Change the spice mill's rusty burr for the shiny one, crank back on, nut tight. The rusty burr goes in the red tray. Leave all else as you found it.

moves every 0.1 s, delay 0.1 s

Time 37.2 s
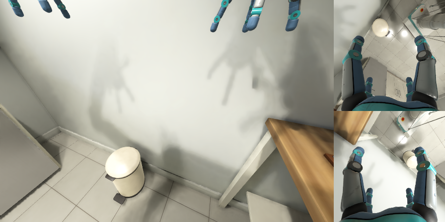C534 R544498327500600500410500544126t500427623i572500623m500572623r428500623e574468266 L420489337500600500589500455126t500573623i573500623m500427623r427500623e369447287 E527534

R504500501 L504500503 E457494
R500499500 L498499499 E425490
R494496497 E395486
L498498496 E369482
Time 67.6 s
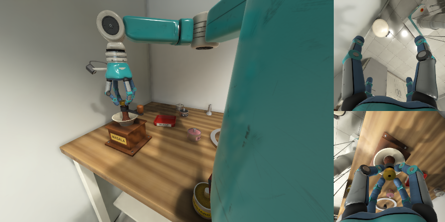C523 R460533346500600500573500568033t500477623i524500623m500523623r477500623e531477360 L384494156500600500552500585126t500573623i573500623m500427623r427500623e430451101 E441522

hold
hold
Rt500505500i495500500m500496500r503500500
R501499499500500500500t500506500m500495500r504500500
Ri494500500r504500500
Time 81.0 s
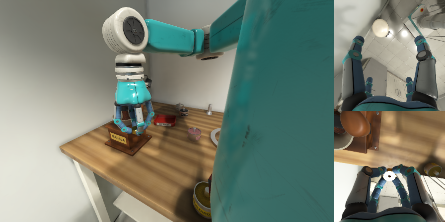C523 R480545313500600499543499410022t500483623i518500623m500518623r482500622e536488360 L384494156500600500552500585126t500573623i573500623m500427623r427500623e430451101 E441522

R509531486501516500500i476497486m501477487r523497487
R508530489500513500500i476497486m501477487r523497487
R506529492500509501500i476497486m501477487r523497487
R504528495500507501500i476497486m501477487r523497487
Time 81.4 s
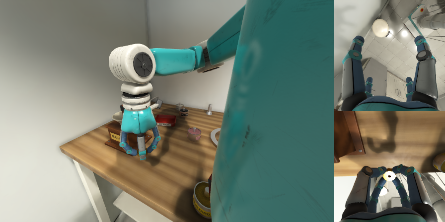C523 R483559308500600500525500403022t500483623i518500623m500518623r482500622e536498358 L384494156500600500552500585126t500573623i573500623m500427623r427500623e430451101 E441522

R502526496500504500500i476497486m501477487r523497487
R501524498i476497486m501477487r523497487
R500518499i476497486m501477487r523497487
R501512501i476497486m501477487r523497487
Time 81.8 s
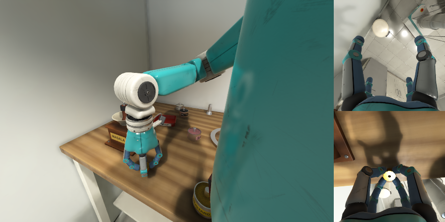C523 R484570307500600500521500402022t500483623i518500623m500518623r482500622e536504356 L384494156500600500552500585126t500573623i573500623m500427623r427500623e430451101 E441522

R501505500i476497486m501477487r523497487
Ri476497486m501477487r523497487
Ri476497486m501477487r523497487
Ri476497486m501477487r523497487
Ri476497486m501477487r523497487
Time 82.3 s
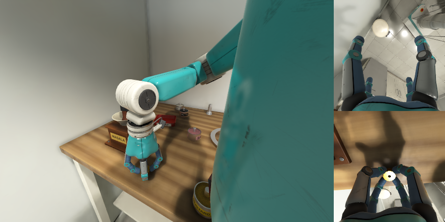C523 R484571307500600500521500402022t500483623i518500623m500518623r482500622e537505356 L384494156500600500552500585126t500573623i573500623m500427623r427500623e430451101 E441522

R500500500i476497486m501477487r523497487
R500502500i476497486m501477487r523497487
R501504500i476497486m501477487r523497487
R501504500i476497486m501477487r523497487
R501503499i476497486m501477487r523497487
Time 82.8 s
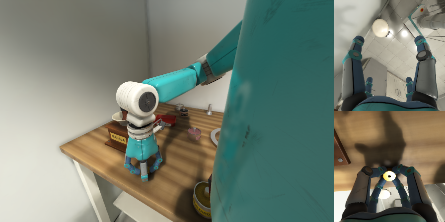C523 R483573308500600500521500402022t500483623i518500622m500518622r482500622e537506355 L384494156500600500552500585126t500573623i573500623m500427623r427500623e430451101 E441522

R501498500i476497486m501477487r523497487 B500500500
R501498500i476497486m501477487r523497487
Ri476497486m501477487r523497487
Ri476497486m501477487r523497487
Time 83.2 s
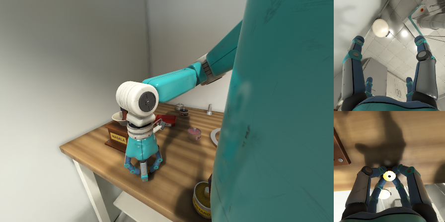C523 R483572307500600500521500402022t500483623i518500623m500518622r482500622e537505355 L384494156500600500552500585126t500573623i573500623m500427623r427500623e430451101 E441522

Ri476497486m501477488r523497487
Ri476497486m501477488r523497487
Rt500509496i487498494m501488495r512498495
R500499500500501500500t500499500i499500500m500499500r501500500
Rt500498500i501500500m500501500r499500500
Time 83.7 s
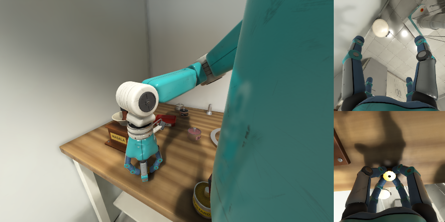C523 R483572308500600500521500402024t500482623i518500623m500519623r481500623e537505355 L384494156500600500552500585126t500573623i573500623m500427623r427500623e430451101 E441522

Rt500498500i502500500m500503500r498500500
R501497500t500497499i503500499m500503499r497500499
R501491500t500494500i507500500m500506500r494500500
R500481499500499500500r494500500
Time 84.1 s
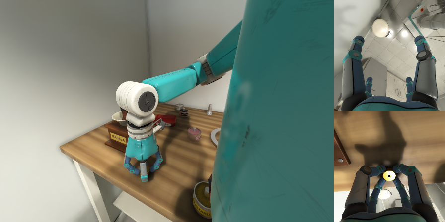C523 R484572308500600500520500402029t500479623i521500623m500521623r479500622e537505356 L384494156500600500552500585126t500573623i573500623m500427623r427500623e430451101 E441522

R500469499
R498459503500499500500t500498500
R494453510500498500500
R490451517500497500500m500501500
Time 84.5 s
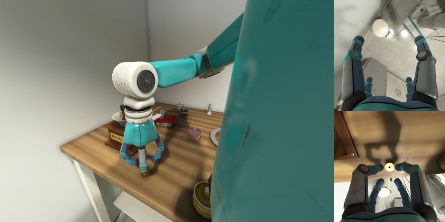C523 R483558309500600500522500402039t500474623i526500623m500526623r473500623e536495358 L384494156500600500552500585126t500573623i573500623m500427623r427500623e430451101 E441522

R487452522500497500500
R485455525500498500500
R483457527500498500500
R481460531500497500500
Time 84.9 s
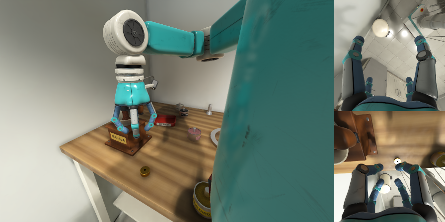C523 R476536320500600500526500403040t500473623i527500623m500527623r473500623e536482360 L384494156500600500552500585126t500573623i573500623m500427623r427500623e430451101 E441522

R479466535500497500500
R478474538500498500500
R478483537500498500500
R479490534500498500500
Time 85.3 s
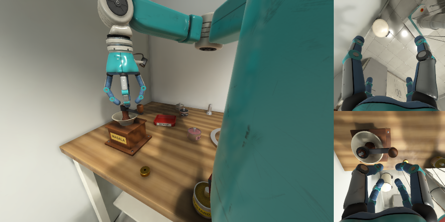C523 R467525334500600499529500404040t500473623i527500623m500527623r473500623e535477360 L384494156500600500552500585126t500573623i573500623m500427623r427500623e430451101 E441522

R483495528501498500500
R488498521
R493499513
R496499507
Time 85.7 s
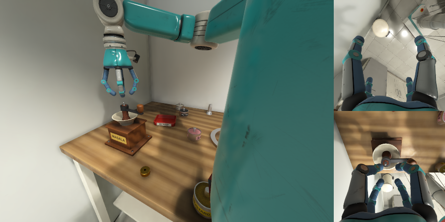C523 R461524345500600500532500405040t500473623i527500623m500527623r473500623e531478360 L384494156500600500552500585126t500573623i573500623m500427623r427500623e430451101 E441522

hold
R500499500500499500500
hold
hold
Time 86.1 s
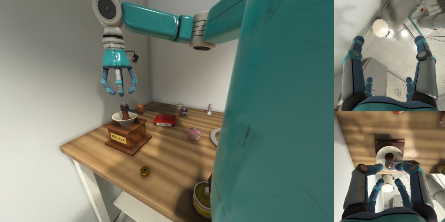C523 R460524346500600500532500405040t500473623i527500623m500527623r473500623e531478360 L384494156500600500552500585126t500573623i573500623m500427623r427500623e430451101 E441522

hold
R502504500500499500500
R502510500500498500500
R501515500500498500500
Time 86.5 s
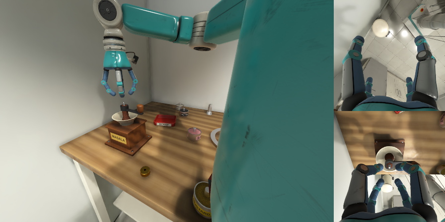C523 R460526346500600500534500406040t500473623i527500623m500527623r473500623e531479360 L384494156500600500552500585126t500573623i573500623m500427623r427500623e430451101 E441522

R501518499500498500500
R501519500
R501518500500499501500
R501514500
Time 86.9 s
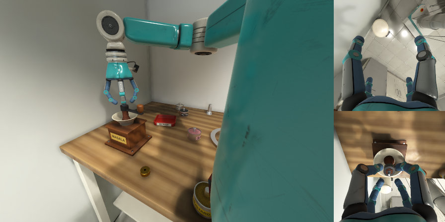C523 R460535346500600500536500407040t500473623i527500623m500527623r473500623e532482360 L384494156500600500552500585126t500573623i573500623m500427623r427500623e430451101 E441522

R500509499
R500504499
hold
hold
